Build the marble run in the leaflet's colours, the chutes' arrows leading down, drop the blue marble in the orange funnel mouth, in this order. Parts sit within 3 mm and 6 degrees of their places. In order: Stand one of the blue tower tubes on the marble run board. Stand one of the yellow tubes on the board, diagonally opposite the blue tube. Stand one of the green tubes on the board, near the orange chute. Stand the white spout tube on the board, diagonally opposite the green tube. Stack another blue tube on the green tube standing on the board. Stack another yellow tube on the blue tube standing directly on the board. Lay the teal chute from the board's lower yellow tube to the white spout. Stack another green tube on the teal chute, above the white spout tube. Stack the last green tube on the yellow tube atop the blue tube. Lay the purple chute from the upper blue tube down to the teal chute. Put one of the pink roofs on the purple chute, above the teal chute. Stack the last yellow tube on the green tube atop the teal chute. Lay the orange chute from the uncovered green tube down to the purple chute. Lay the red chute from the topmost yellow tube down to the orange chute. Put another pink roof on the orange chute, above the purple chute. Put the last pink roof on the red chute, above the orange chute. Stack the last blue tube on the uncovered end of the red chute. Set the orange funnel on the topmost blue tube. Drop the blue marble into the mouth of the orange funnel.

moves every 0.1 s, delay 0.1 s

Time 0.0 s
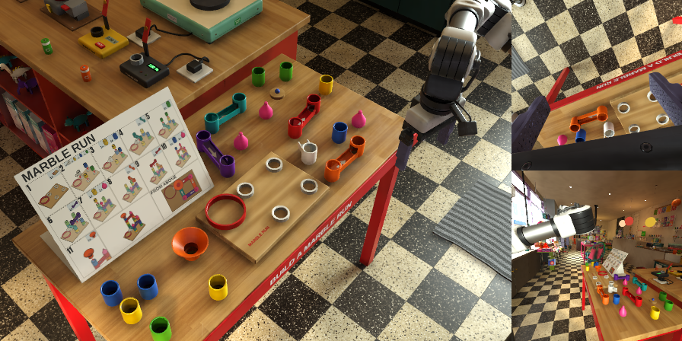C549 R582703437500600500419500442110e624668513

hold
R500501500
Re500498501
Re500495502
Re499492503
Re499491503
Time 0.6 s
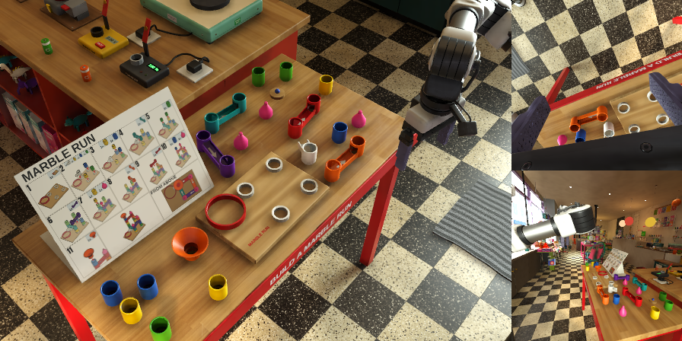C549 R582703437500600500419500442110e624667513

Re500491503
Re500492503
R500499501e500494502
Re500496501
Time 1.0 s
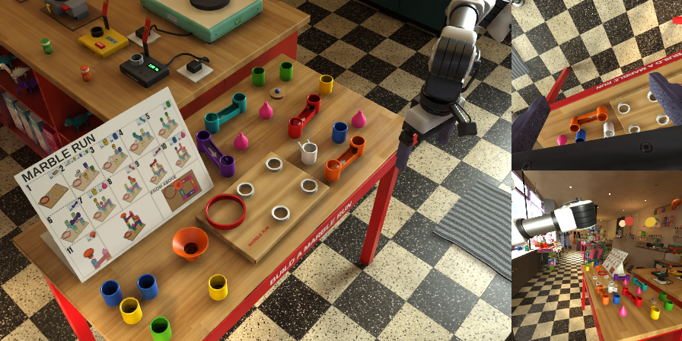C549 R582703437500600500419500442110e623664514

hold
R500500500
hold
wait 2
B501503502
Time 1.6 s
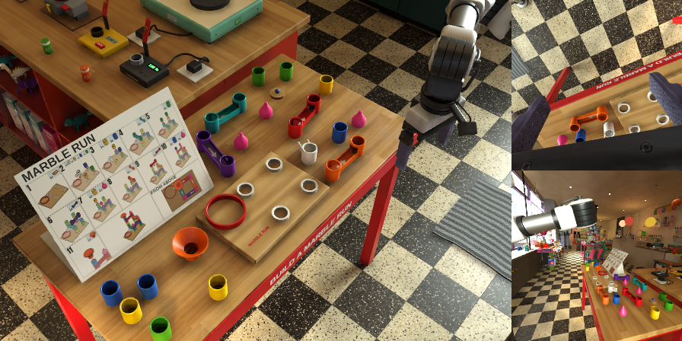C549 R582703437500600500419500442110e623663514

B504507506
B507512510
B510518515
B512523519
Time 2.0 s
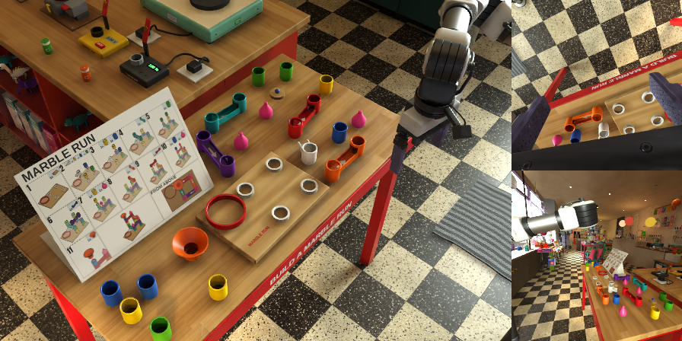C549 R578703434500600500420499440110e619663513

B515527523
B517531526
B518535529
B520539531
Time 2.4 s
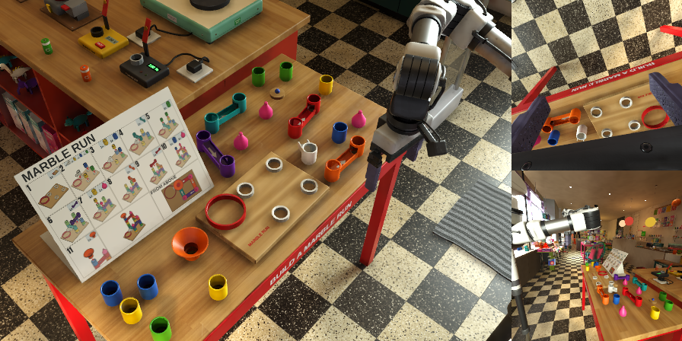C549 R565703424500600500423499436110e600663505

B521542533
B522543535
B523544537
B524545538
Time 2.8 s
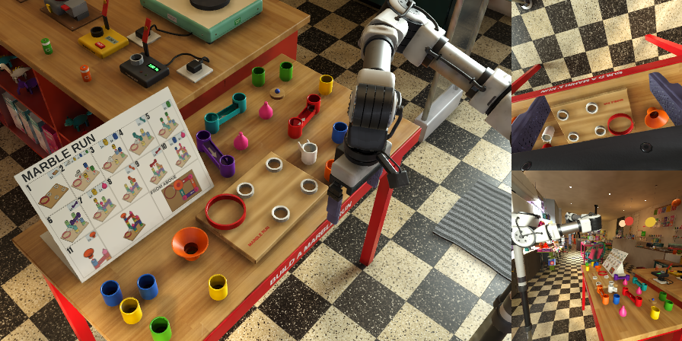C549 R542703404500600500431500428110e572663490

B524546538
B523546537
B523545536
B522542535
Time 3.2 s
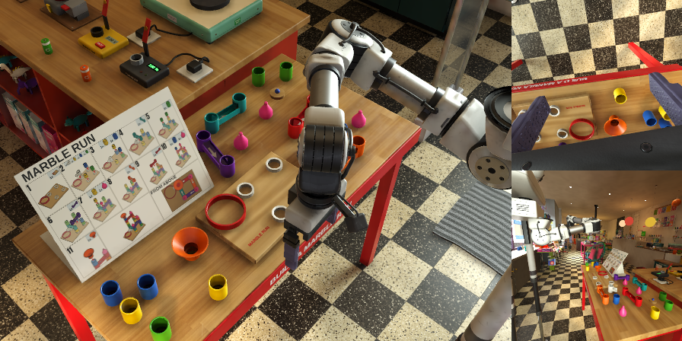C549 R523703384500600500438500421110e541663470

B521540533
B519537530
B517534527
B515529525
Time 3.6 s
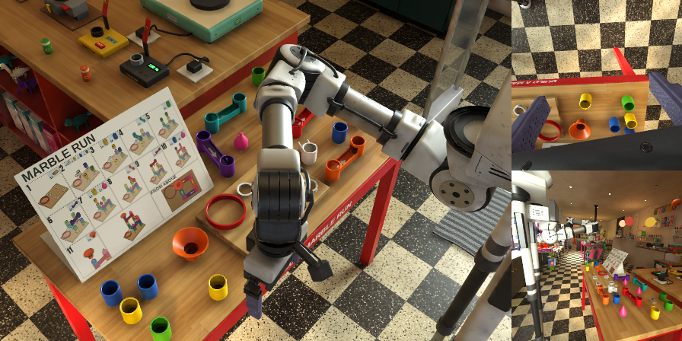C549 R505703360500600500447500415110e516663450

B514525521
B512520517
B509516513
B505511509
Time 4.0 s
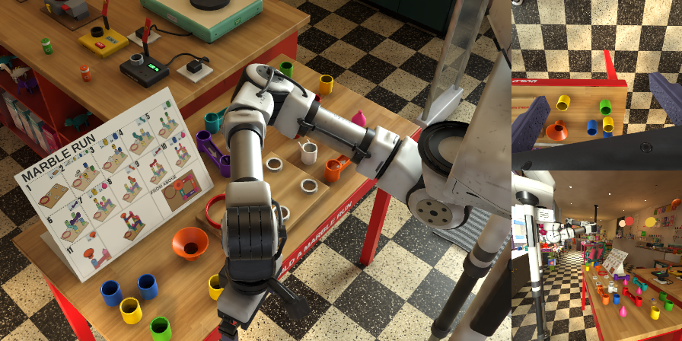C549 R496703347500600500452500412110e501663435

hold
hold
hold
hold
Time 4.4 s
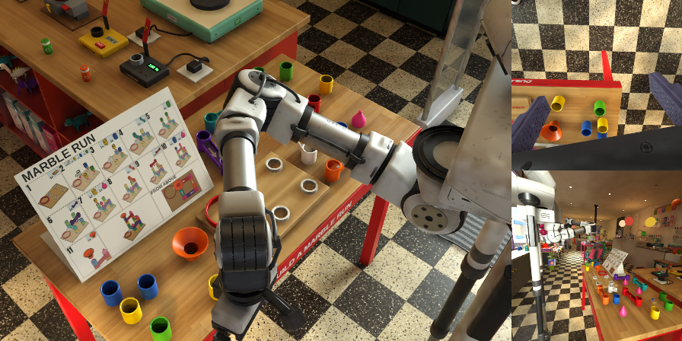C549 R495703344500600500453500412110e498663431

hold
hold
hold
R492508510500504500460
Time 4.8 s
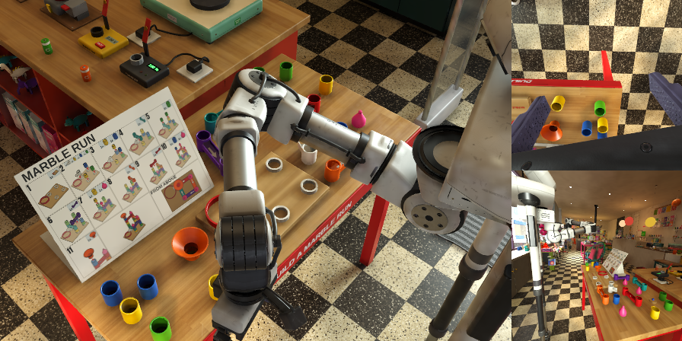C549 R495703344500600500453500412110e498663432

R482518520500509501460
R472528531500516500460
R466533537500521500500
R462537542500527500462
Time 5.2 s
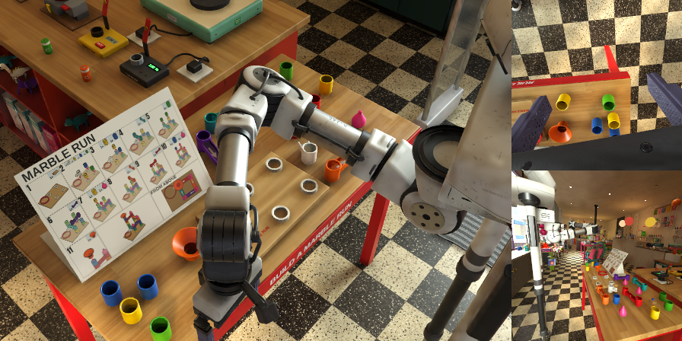C549 R489710351500600500442499418106e500667439

R460538543500531501500
R460539544500535501500
R461539544500536501500
R461538544500537501500
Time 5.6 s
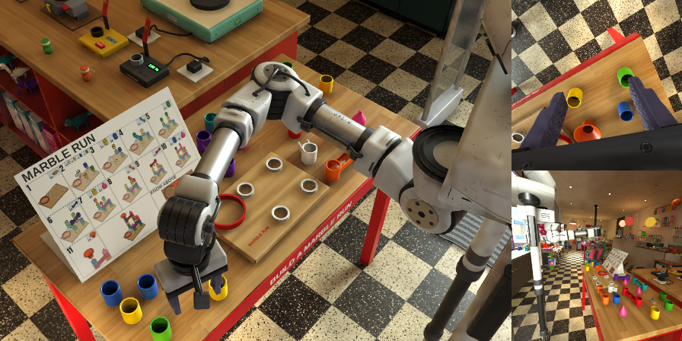C549 R473725368500600499413499450068e507674451

R461538544500537500500e511521516
R460538544500536500500
R460539543500534501500
R463538541500530501500
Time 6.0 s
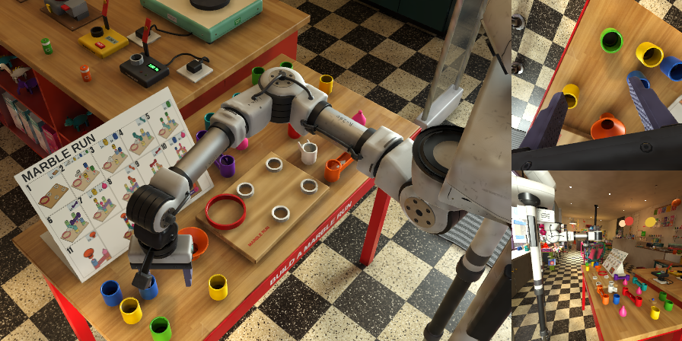C549 R455744389500600499400500507068e511682458

R466536538500526501500
R470532532500520501500
R476527525501515501500
R483521517501509501500
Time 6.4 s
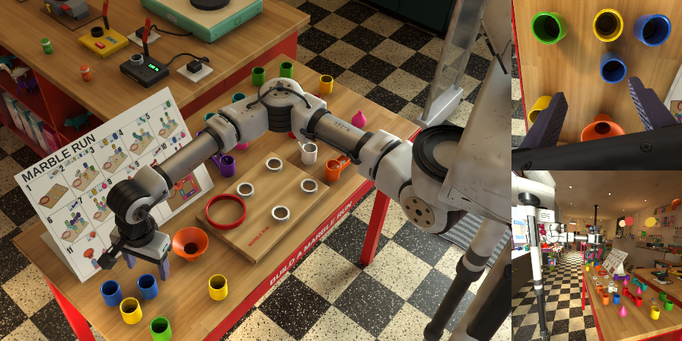C549 R443757402500600499408501538068e512690459

R490516510500505501500
R495509505
R498503501
hold
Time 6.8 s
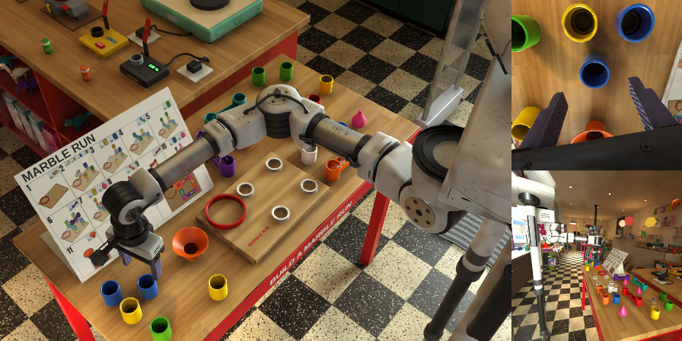C549 R438764407499600499412500547068e511693458

hold
R500516499
R501532498501500499500
R501542498
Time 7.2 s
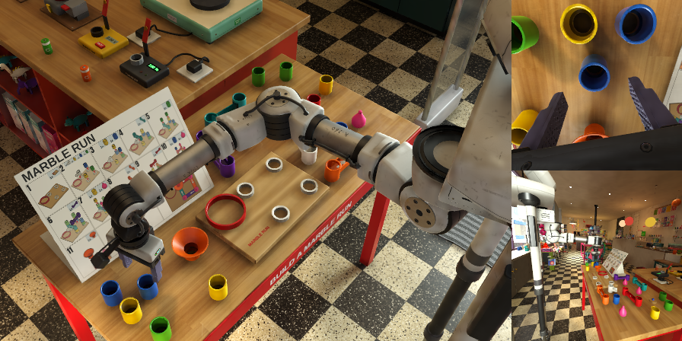C549 R438766407499600499412499547068e511694458

R500540498500500500500
R501532499
R501520499
R500509500
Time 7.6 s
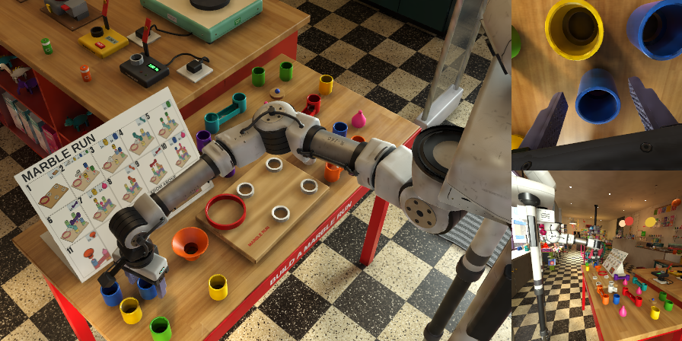C549 R438783406500600500412500547068e510702455

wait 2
R500500500
R500500500500500500460
R500500500500500500460
R500500500500500500460
hold
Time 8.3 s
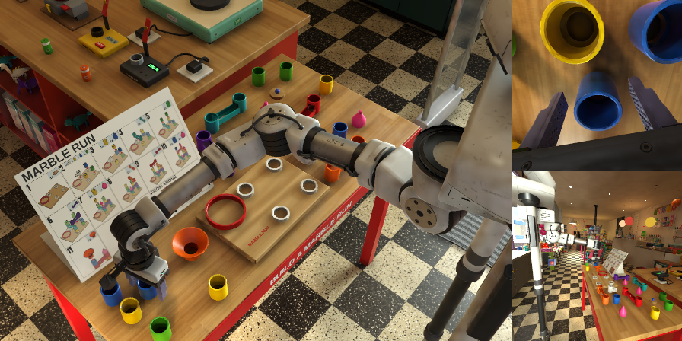C549 R438785406500600500412500547068e510703455

R500500500500500500460
R500500500500500500460
R500500500500500500490
R500500500500500500490
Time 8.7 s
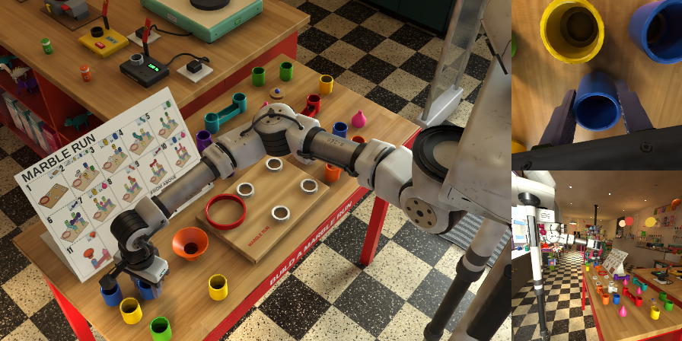C549 R438785406500600500412500547041e510703455

R500498500500500500490
R500487501
R502473503e504489507
R508459510e509482514
R515453519e517476522
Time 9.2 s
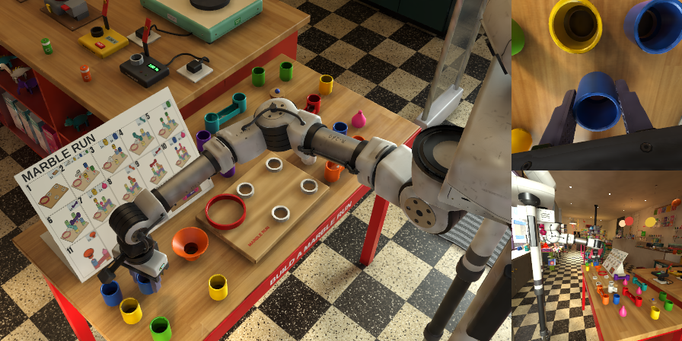C549 R438780407500600500412500547041e511701456

R525459531e530478531
R533470541
R538482548
R540492551
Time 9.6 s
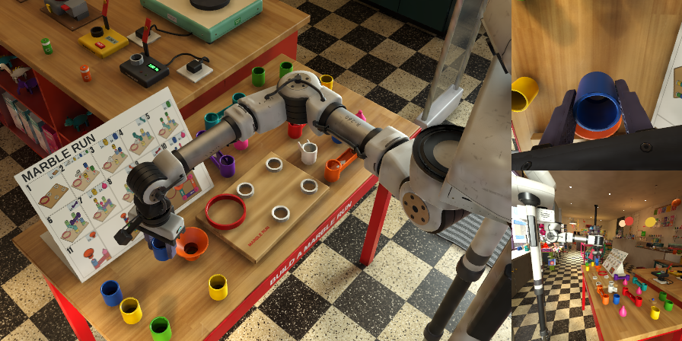C549 R449762421499600500412499547041e522692468

R540500552
R540504552
R541505552
R541504552e554502517
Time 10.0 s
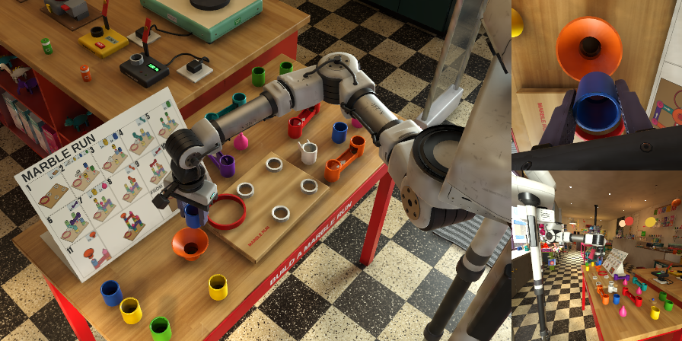C549 R464761440499600500412499547041e543690480

R540504551
R540505551500500499500
R540506551
R540505552
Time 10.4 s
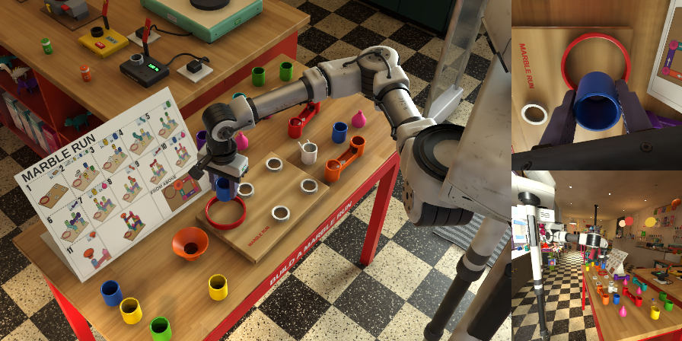C549 R480763461499600500412499547041e566690486

R540505552
R539505551
R537506548
R534506543e531504496
